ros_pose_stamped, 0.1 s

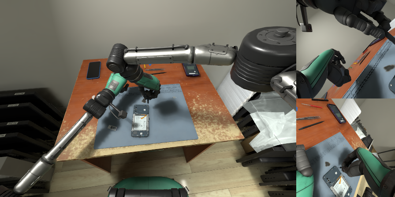R 472 2 846, -12 5 -99, 33 -94 -9, 0, tips 13 38 125, 21 48 122, 4 54 123, -9 33 67, -19 34 62. L 582 94 824, 73 -26 -63, -52 38 -76, 10, tips 17 -29 107, 18 -65 108, 6 -43 74, -10 -40 66, -21 -40 60. Base. Head 0 44. Camera 148 0 1258, 60 0 -80, 0 -100 0
right_pose: {position: {x: 0.4723, y: 0.0025, z: 0.8456}, orientation: {x: -0.983, y: -0.170, z: 0.056, w: 0.036}}
right_gripper: {position: 0.0000}
right_thumb: {thumb_x: 0.0130, thumb_y: 0.0381, thumb_z: 0.1245}
right_index: {index_x: 0.0206, index_y: 0.0481, index_z: 0.1225}
right_middle: {middle_x: 0.0041, middle_y: 0.0538, middle_z: 0.1225}
right_ring: {ring_x: -0.0088, ring_y: 0.0326, ring_z: 0.0673}
right_little: {little_x: -0.0193, little_y: 0.0341, little_z: 0.0623}
left_pose: {position: {x: 0.5822, y: 0.0945, z: 0.8243}, orientation: {x: -0.450, y: 0.783, z: -0.326, w: 0.279}}
left_gripper: {position: 0.0104}
left_thumb: {thumb_x: 0.0173, thumb_y: -0.0289, thumb_z: 0.1066}
left_index: {index_x: 0.0178, index_y: -0.0654, index_z: 0.1081}
left_middle: {middle_x: 0.0059, middle_y: -0.0432, middle_z: 0.0739}
left_ring: {ring_x: -0.0097, ring_y: -0.0399, ring_z: 0.0658}
left_little: {little_x: -0.0209, little_y: -0.0395, little_z: 0.0595}
base: {forward: 0.0000, left: 0.0000, turn_left: 0.000}
head: {pan: 0.003, tilt: 0.766}

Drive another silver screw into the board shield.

right_pose: {position: {x: 0.4725, y: 0.0020, z: 0.8467}, orientation: {x: -0.984, y: -0.165, z: 0.056, w: 0.036}}
right_gripper: {position: 0.0004}
right_thumb: {thumb_x: 0.0110, thumb_y: 0.0461, thumb_z: 0.1217}
right_index: {index_x: 0.0203, index_y: 0.0466, index_z: 0.1220}
right_middle: {middle_x: 0.0047, middle_y: 0.0490, middle_z: 0.1203}
right_ring: {ring_x: -0.0090, ring_y: 0.0326, ring_z: 0.0668}
right_little: {little_x: -0.0183, little_y: 0.0342, little_z: 0.0626}
left_pose: {position: {x: 0.5824, y: 0.0945, z: 0.8242}, orientation: {x: -0.450, y: 0.784, z: -0.326, w: 0.279}}
left_gripper: {position: 0.0103}
left_thumb: {thumb_x: 0.0173, thumb_y: -0.0284, thumb_z: 0.1068}
left_index: {index_x: 0.0178, index_y: -0.0647, index_z: 0.1080}
left_middle: {middle_x: 0.0058, middle_y: -0.0433, middle_z: 0.0741}
left_ring: {ring_x: -0.0097, ring_y: -0.0403, ring_z: 0.0651}
left_little: {little_x: -0.0207, little_y: -0.0395, little_z: 0.0597}
base: {forward: 0.0000, left: 0.0001, turn_left: 0.000}
head: {pan: 0.004, tilt: 0.766}
